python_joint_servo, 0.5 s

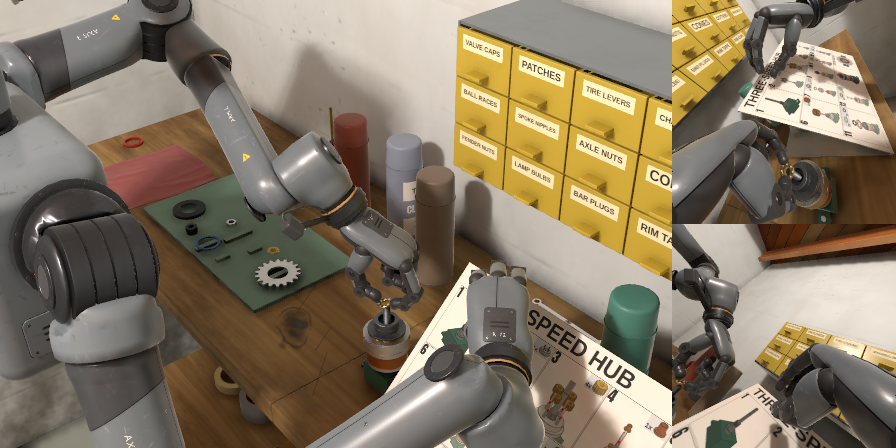R joints -11 22 41 120 109 -71 -57, 472 -359 1131, 62 55 -56, 40 39 83, 12, tips 17 32 124, 25 61 124, 6 61 124, -14 61 121. L joints 95 28 -99 109 51 -41 67, 454 -194 1041, 1 -1 -100, -56 83 -1, 5, tips 17 -30 108, 25 -59 110, 6 -44 67, -13 -41 60. Torso joints 755. Base. Camera -139 -918 1780, 48 68 -54, 80 -60 -5
right.servo_j([-0.183, 0.380, 0.709, 2.096, 1.904, -1.242, -0.989])
right.gripper.move(0.012)
right.move_thumb(0.017, 0.032, 0.124)
right.move_index(0.025, 0.061, 0.124)
right.move_middle(0.006, 0.061, 0.124)
right.move_ring(-0.014, 0.061, 0.121)
left.servo_j([1.665, 0.492, -1.725, 1.910, 0.887, -0.723, 1.176])
left.gripper.move(0.005)
left.move_thumb(0.017, -0.030, 0.108)
left.move_index(0.025, -0.059, 0.110)
left.move_middle(0.006, -0.044, 0.067)
left.move_ring(-0.013, -0.041, 0.060)
torso.move(0.755)
base.move(0.000, 0.000, 0.000)

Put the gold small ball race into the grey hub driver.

right.move_thumb(0.017, 0.032, 0.123)
right.move_index(0.025, 0.061, 0.125)
right.move_middle(0.006, 0.061, 0.125)
left.servo_j([1.661, 0.488, -1.725, 1.911, 0.878, -0.727, 1.182])
left.gripper.move(0.000)
left.move_thumb(0.018, -0.033, 0.106)
left.move_index(0.025, -0.056, 0.109)
left.move_middle(0.006, -0.044, 0.068)
left.move_ring(-0.013, -0.041, 0.059)
